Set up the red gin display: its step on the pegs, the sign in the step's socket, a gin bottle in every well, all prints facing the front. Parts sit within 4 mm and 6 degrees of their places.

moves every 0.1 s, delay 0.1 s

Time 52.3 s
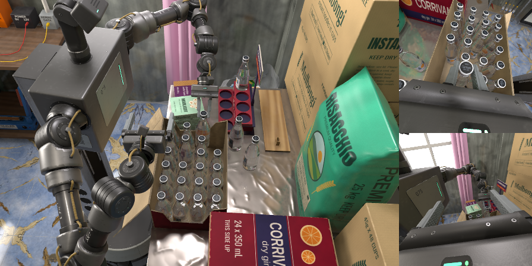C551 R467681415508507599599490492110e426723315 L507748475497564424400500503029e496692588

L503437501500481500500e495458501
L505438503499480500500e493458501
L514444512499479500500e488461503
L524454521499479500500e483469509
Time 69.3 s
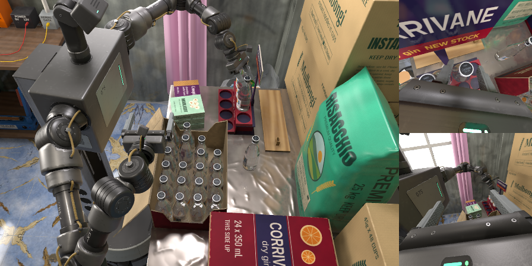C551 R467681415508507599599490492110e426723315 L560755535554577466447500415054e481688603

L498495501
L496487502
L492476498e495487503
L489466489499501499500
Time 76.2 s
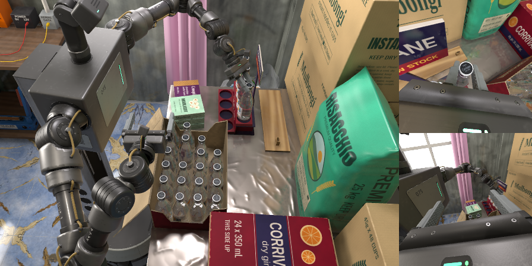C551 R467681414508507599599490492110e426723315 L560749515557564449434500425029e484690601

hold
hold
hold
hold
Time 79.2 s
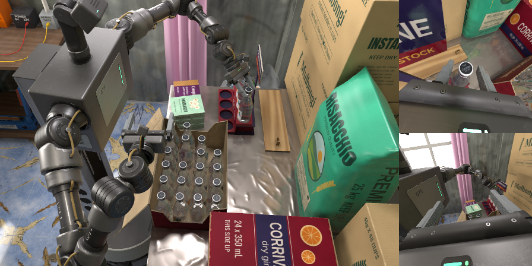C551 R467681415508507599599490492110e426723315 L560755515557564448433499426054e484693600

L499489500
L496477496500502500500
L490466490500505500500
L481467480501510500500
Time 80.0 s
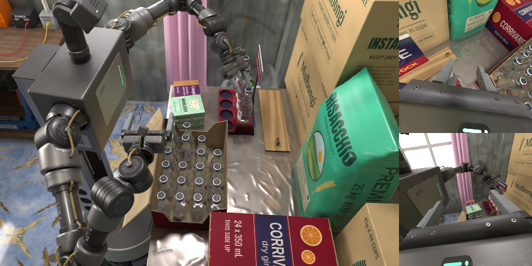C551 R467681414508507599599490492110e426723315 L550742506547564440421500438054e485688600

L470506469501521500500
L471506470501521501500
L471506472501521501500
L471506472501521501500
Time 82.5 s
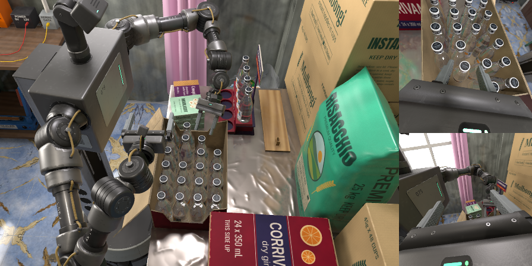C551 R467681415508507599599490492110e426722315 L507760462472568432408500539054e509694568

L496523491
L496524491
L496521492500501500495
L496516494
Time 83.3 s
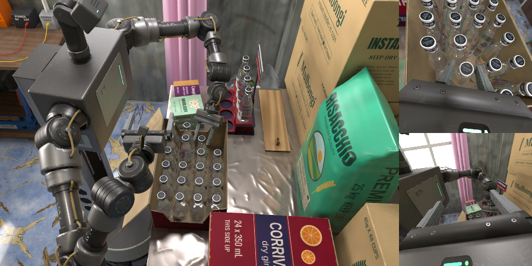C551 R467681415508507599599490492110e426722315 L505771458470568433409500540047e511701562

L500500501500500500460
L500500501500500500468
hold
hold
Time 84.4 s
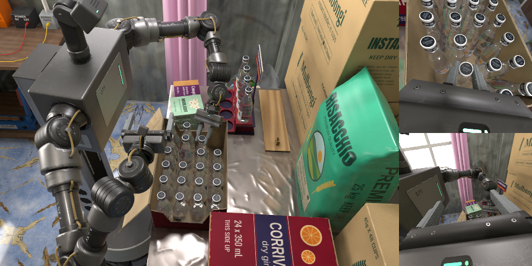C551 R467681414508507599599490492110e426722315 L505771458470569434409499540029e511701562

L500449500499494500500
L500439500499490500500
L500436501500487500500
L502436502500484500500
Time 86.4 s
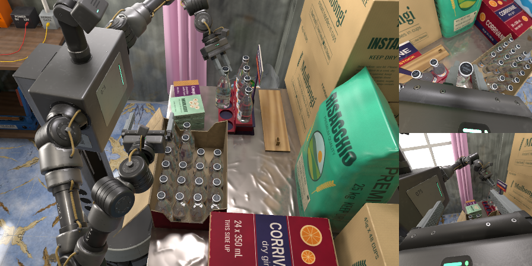C551 R467681415508507599599490492110e426722315 L531719508547568444423500436029e477675605

L514503550500479500500
L512504552500479500500
L510504552500479500500
L508505554501478500500
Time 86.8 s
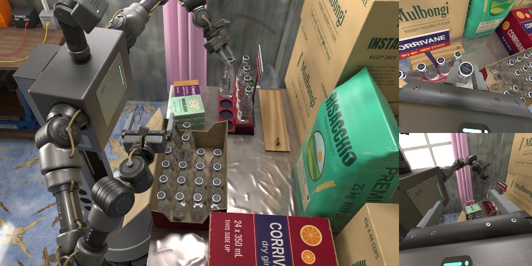C551 R467681415508507599599490492110e426722315 L537721527560568458443499418029e468678610

L507504554501479499500
L505504556501479500500
L504506558500479500500
L502512558500478500500
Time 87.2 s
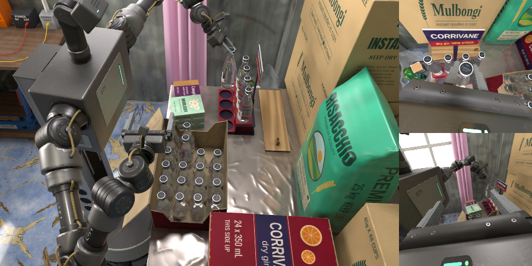C551 R467681415508507599599490492110e426722315 L540723547569568476468500405029e460682615

L501521555500479499500
L500535546500479499500
L500547534500481500500
L500556521500482500500
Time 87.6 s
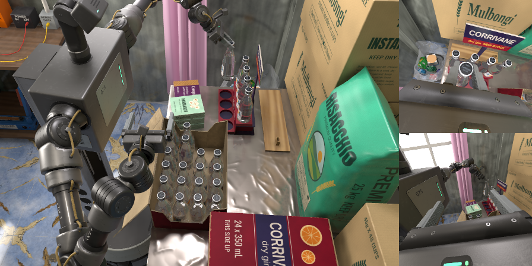C551 R467681415508507599599490492110e426722315 L541731568573568496495499400029e451687618

L500558511500483500500
L499556504500486500500
L499549500500490500500e521503493
L498536499
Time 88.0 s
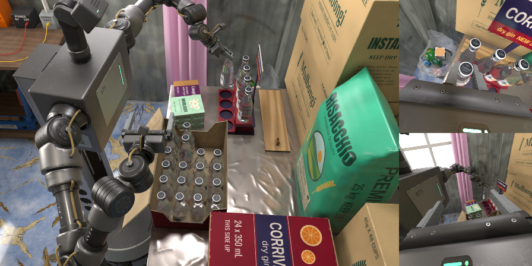C551 R467681415509507599599490492110e426722315 L542752574572568512517499401029e455690616

L498522499
L498509499500500500500
hold
hold
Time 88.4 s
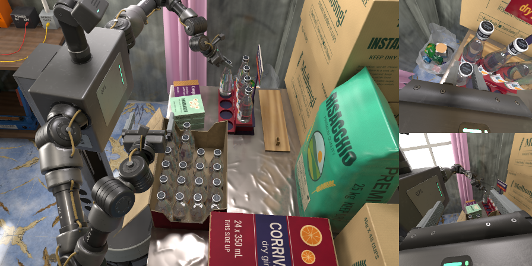C551 R467681415508507599599490492110e426722315 L541764574571569515522499402029e459691615

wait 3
L499498499
hold
hold
L499499499
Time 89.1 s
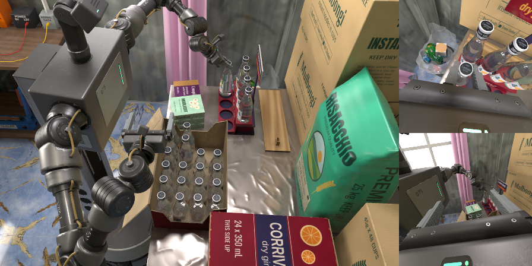C551 R467681415508507599599490492110e426722315 L541764574571569515522499402029e459691615

L499501499500500499500
L500503499
L500504499501500499500
L501504499
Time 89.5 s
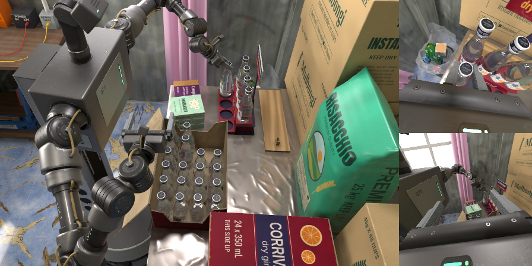C551 R467681415508507599599490492110e426722315 L542765574571568515522499402029e459691615

L500505499
L499505499
L499505499
L499504499
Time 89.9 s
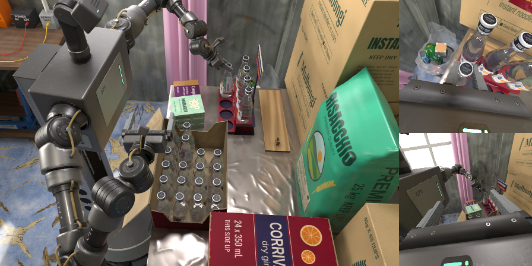C551 R467681415508507599599490492110e426722315 L542767574572568516522500402029e460692614

L499505499
L499505499
L499503499
L499500500
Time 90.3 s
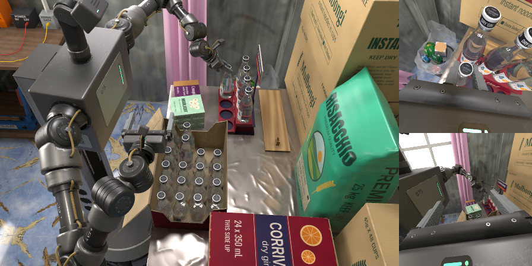C551 R467681415508507599599490492110e426722315 L542770574572568516522500402029e461692614

hold
hold
hold
L500499500
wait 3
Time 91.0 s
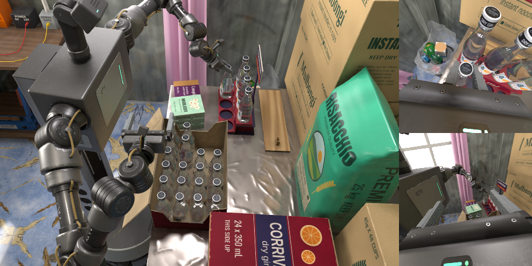C551 R467681415508507599599490492110e426722315 L542770574572568516522500402029e461692614

L499498500
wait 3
L500500499500500500525
hold
hold
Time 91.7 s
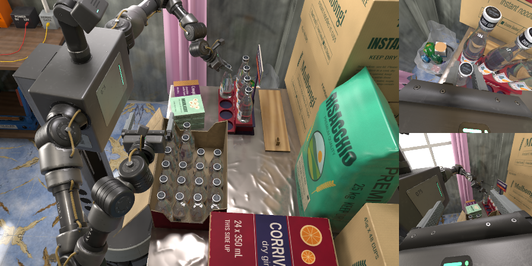C551 R467681415508507599599490492110e426722315 L542770574572568516522500402031e461692614

hold
hold
L497495500
L494488499
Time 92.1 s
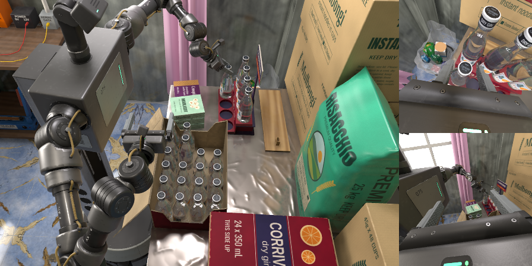C551 R467681415508507599599490492110e426722315 L542770574572568516522500402054e461692614

L490477491500502500500
L487467481500504500500
L491468466500507500500
L499477452500510500500
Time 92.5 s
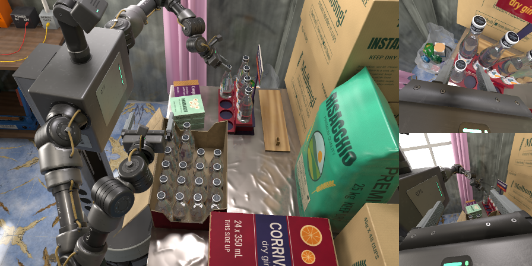C551 R467681415508507599599490492110e426722315 L538760569572568513518500402054e459691615

L506489441500514500500
L510495436500516500500e546490475
L509498435500517501500e545490472
L508497435500518500500
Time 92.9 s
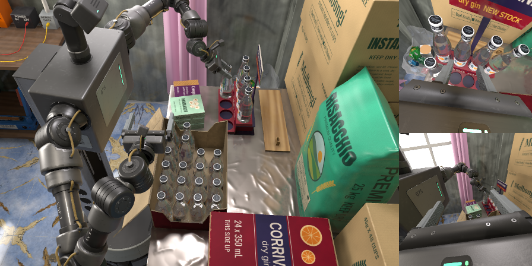C551 R467681415509507599599490492110e426722315 L540756548574568500501500400054e472688609

L505498434500519500500
L504499434500520500500
L502498434500521500500
L501498436500521500500
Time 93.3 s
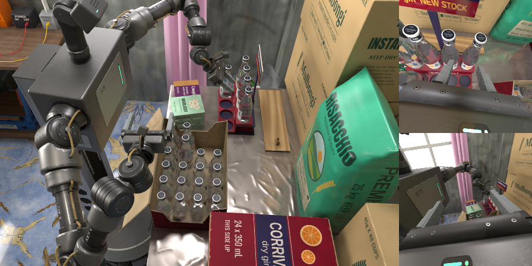C551 R467681415508507599599490492110e426722315 L542755523571568483476500403054e487686598

L498498437500521500500e525500473
L497498437500521500500
L495497439500521500500
L493498440500521500500
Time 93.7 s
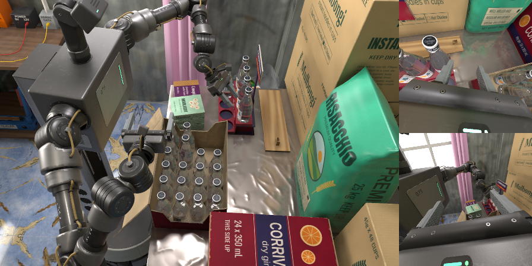C551 R467681415508507599599490492110e426722315 L541755499564568465451501413054e497687587

L491498441499521500500
L490498442499521500500e518503471
L488498442500521500500
L487497442500521500500
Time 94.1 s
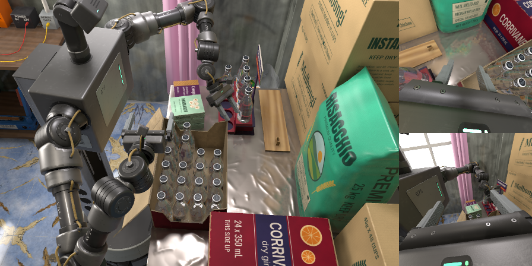C551 R467681415508507599599490492110e426722315 L538754477552568449430500429054e505689576

L484498441500521500500
L483498442500521500500
L481498443500521500500e517502461
L480498443499521500500e514499459
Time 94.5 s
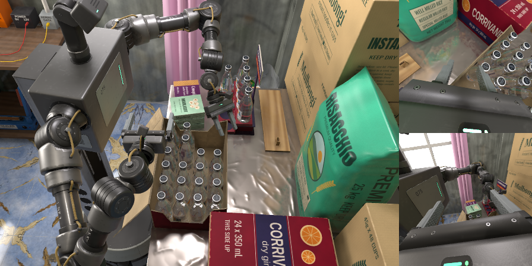C551 R467681414508507599599490492110e426722315 L532754455536569437413501451054e512690562

L478498442500521500500
L476498442500521500500
L474498442500520500500
L473498443500520500500
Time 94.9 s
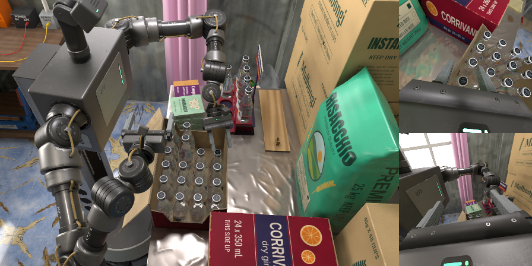C551 R467681415508507599599490492110e426722315 L523753433518569429403501476054e517689545

L471498444500519500500
L470498445500518500500
L469500446500516500500e499500447
L469501446500515500500e496499444
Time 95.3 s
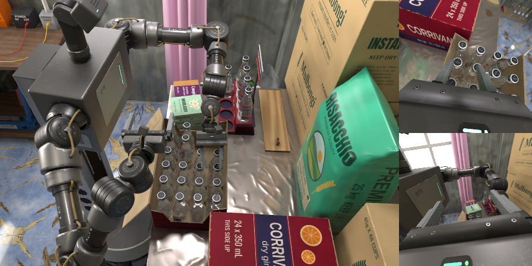C551 R467681415508507599599490492110e426722315 L513752412500569427400501500054e519690526

L474509454500513500500
L481518464499511500500
L490521479499507500500
L496517489
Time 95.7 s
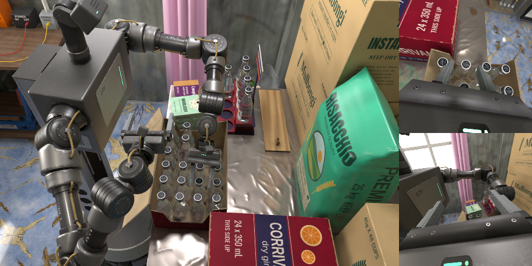C551 R467681414508507599599490492110e426723315 L503757396488569428401501517054e517692508

L499509496500501500500
L500504499
hold
hold
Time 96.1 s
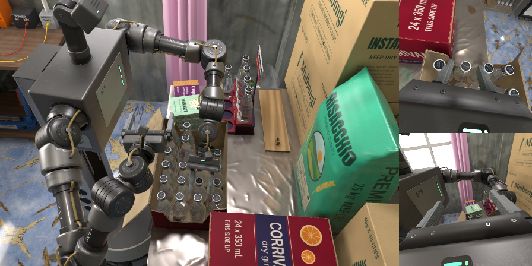C551 R467681415508507599599490492110e426723315 L503760394487569428402501519054e516696504

hold
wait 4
L500500501
hold
hold
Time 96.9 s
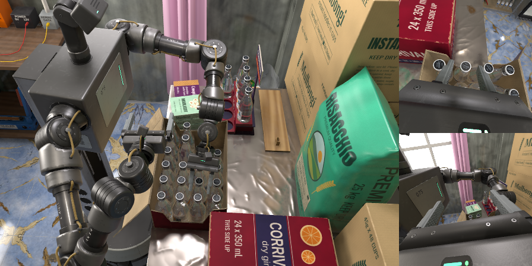C551 R467681414508507599599490492110e426723315 L503760394487569428402501519054e516696504

hold
L499508498500501500500
L498515495500502501497
L496522492500503501500
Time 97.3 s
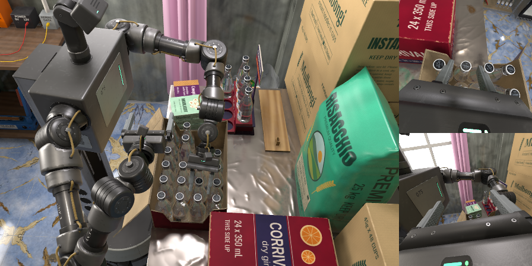C551 R467681415508507599599490492110e426723315 L503762394486569429402501519054e516696504

L497522491
L497519492
L497515493
L499508496
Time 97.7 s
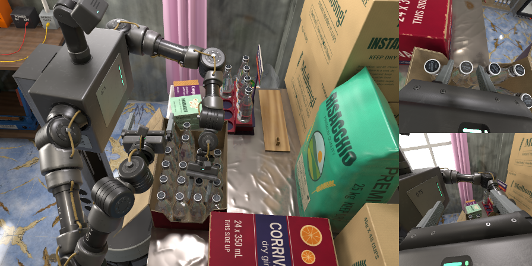C551 R467681414508507599599490492110e426723315 L502770390484568429402500521052e514702500

L500503499500500500495
hold
L500500500500500500460
L500500500500500500460
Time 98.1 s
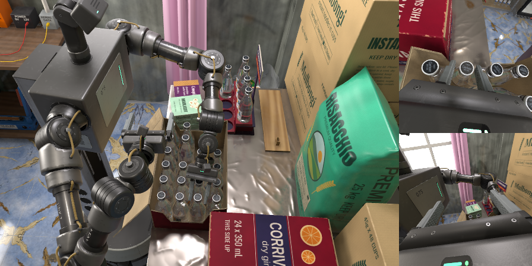C551 R467681414508507599599490492110e426723315 L501771390484568429402500521039e514703499

L499500500500500500468
hold
L500500500
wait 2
L500491500
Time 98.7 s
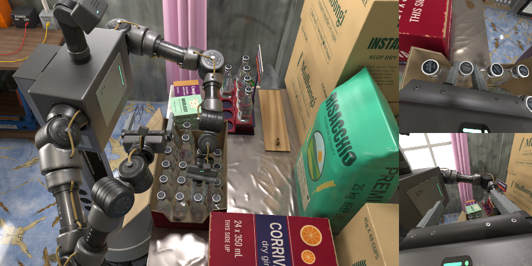C551 R467681414508507599599490492110e426723315 L501771390484568429402500521029e514703499

L500479500
L500460500499498500500
L500447500499496500500
L500436501499494500500
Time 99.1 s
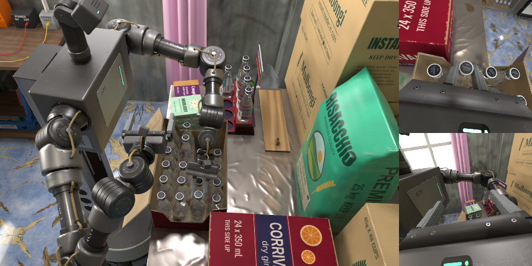C551 R467681414508507599599490492110e426723315 L502763390485568429402500520029e514699499

L501433501500492500500
L501433502500490500500e500452506
L502435504500489500500e498453506
L504435509499488500500e497454510
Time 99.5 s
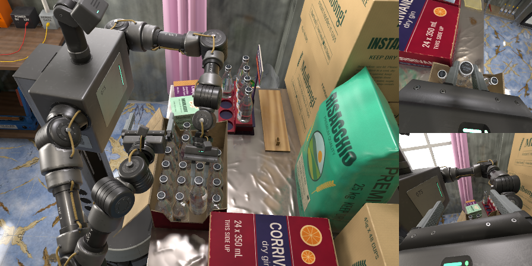C551 R467681414508507599599490492110e426723315 L502738390493569428400500509029e515683502

L507436516499488500500e496455515
L512442527500487500500e496457524
L516451537500487500500e497463533
L521467548500486500500e499473543
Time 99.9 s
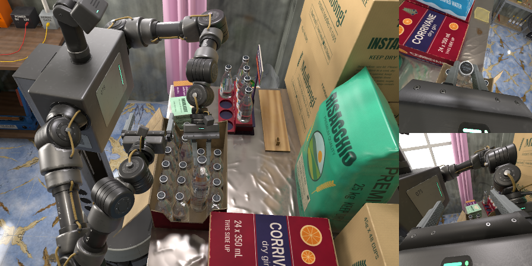C551 R467681414508507599599490492110e426722315 L505716397505568427400500493029e514666507

L524480556500486500500e500482550
L526492561500485500500e500491553
L526497562500485500500e499495554
L525501563500485500500e497499554
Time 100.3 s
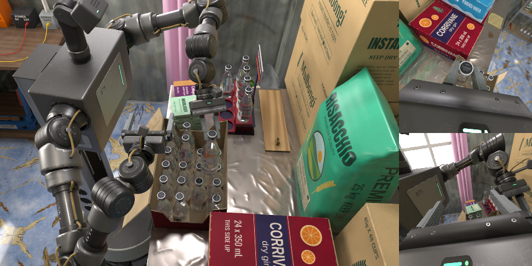C551 R467681414508507599599490492110e426722315 L514709417518568429403499474029e514659524

L523501562500484500500e494498552
L521502563500484500500e491499550
L520501563500483500500e488497550
L519502564501484500500e486498549
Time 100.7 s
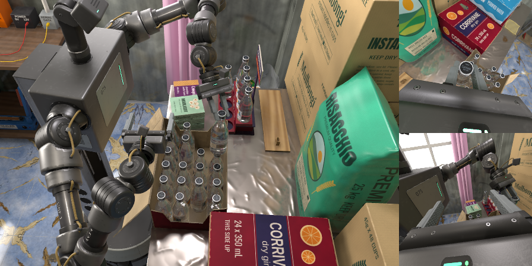C551 R467681414508507599599490492110e426722315 L523710440532568434411499455029e512658544

L518501565500483500500e483499548
L517501565500483500500e481500547
L516501565500483500500e479501547
L514501565501483500500e478502545
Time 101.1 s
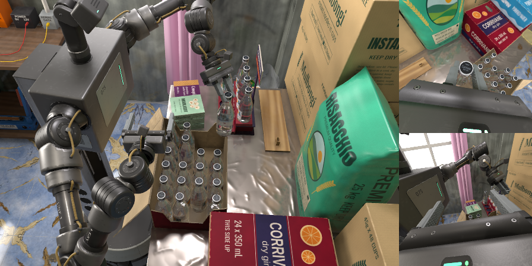C551 R467681414508507599599490492110e426722315 L530711465546568443423499437029e506658563

L512500566501483500500e476504544
L511501567500483500500e473507543
L510500566500484500500e470506542
L509501566500484500500e469509541
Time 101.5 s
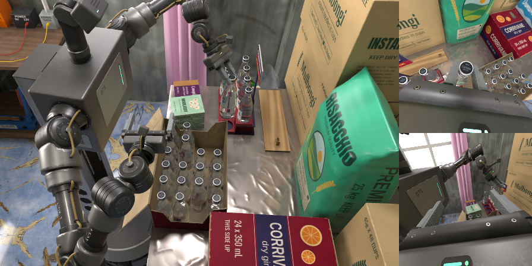C551 R467681414508507599599490492110e426722315 L535712489557569454438499422029e498660580

L508500566500484500500e468512539
L507501567500484500500e467515536
L506501567501484499500e465515536
L504501567501484499500e464515533
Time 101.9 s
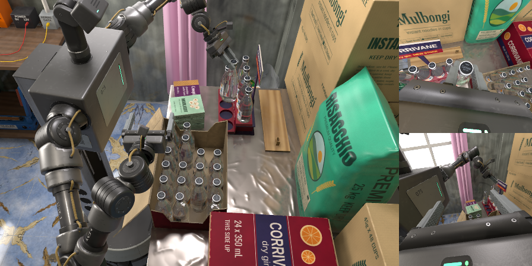C551 R467681415508507599599490492110e426722315 L539713514565569467455499411029e486665595

L503501566500484500500e464518531
L502506565500485500500e464522528
L502514562500486500500e465525525
L502530554500486499500e470527520
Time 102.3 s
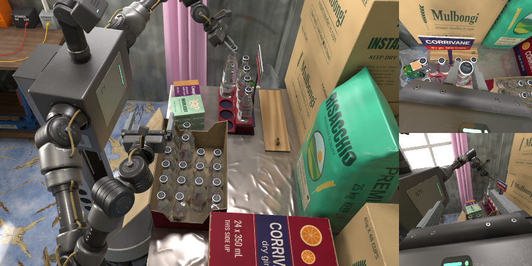C551 R467681415508507599599490492110e426722315 L540715539570569481474499403029e472672607

L501543543500487500500e478525514
L500554527500488500500e488521508
L500559515500489500500
L499562505500489500500
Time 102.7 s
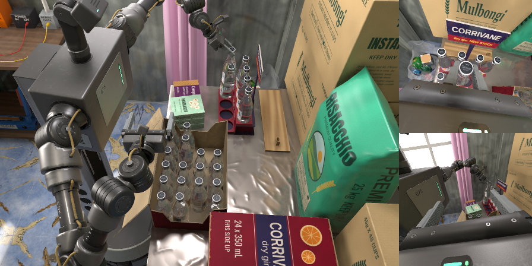C551 R467681415508507599599490492110e426722315 L541732554572569493490499400029e463681613

L498562501500490500500
L498558499500492500500
L498552499500494500500
L499538499500496500500
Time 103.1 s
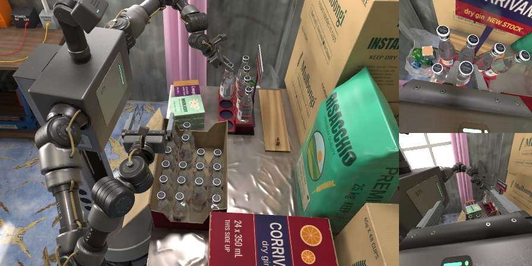C551 R467681415509507599599490492110e426722315 L541755555572569502503500400029e467688612

L499525499
L499510498500500499500
hold
hold
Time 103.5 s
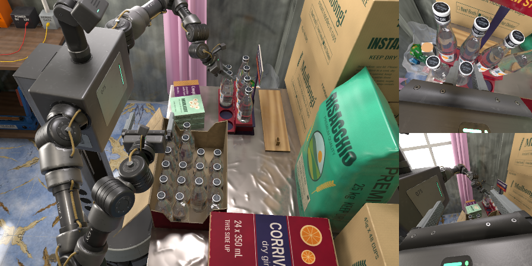C551 R467681415508507599599490492110e426722315 L541764555572569504506500400029e469692610

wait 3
L499498499
L499498498
hold
hold
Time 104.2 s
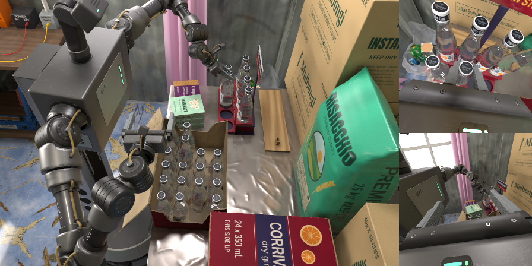C551 R467681415508507599599490492110e426722315 L541764555573569504505500400029e469692610

hold
hold
L499500500
L499502500500499499500
L498505500
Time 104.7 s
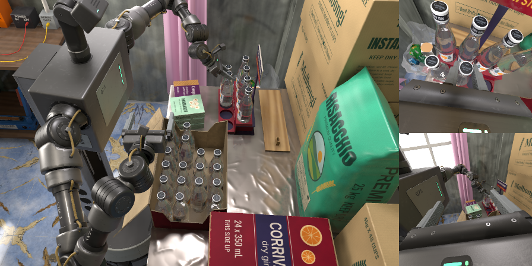C551 R467681415508507599599490492110e426722315 L541765555573569504505500400029e469692610

L498505500
L498505500500499500500
L499504500
L499505500
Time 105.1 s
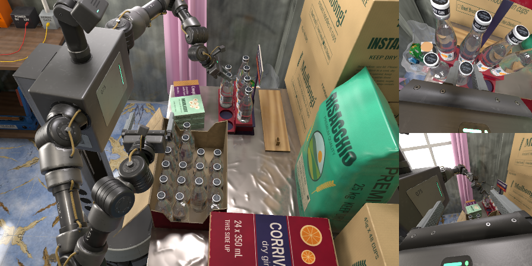C551 R467681415508507599599490492110e426722315 L541767555573568505507500400029e469693610

L499505500
L499505500
L499503500
hold
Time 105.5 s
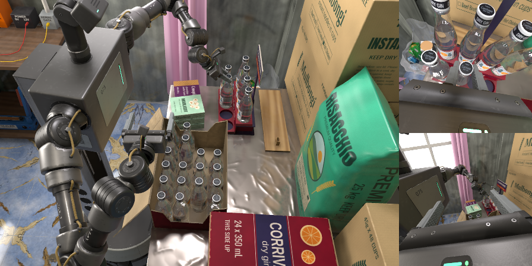C551 R467681415508507599599490492110e426722315 L541770555573569505507500400029e470694610

hold
hold
L500501500500500500525
hold
hold
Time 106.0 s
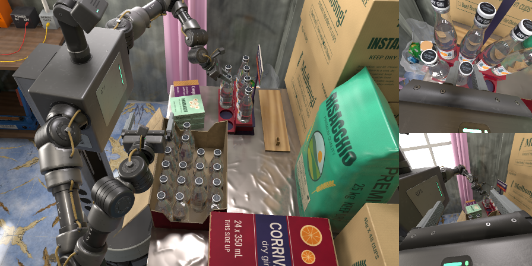C551 R467681415508507599599490492110e426722315 L541770555573568505507500400029e470694610

hold
hold
hold
L500499500
L500492500
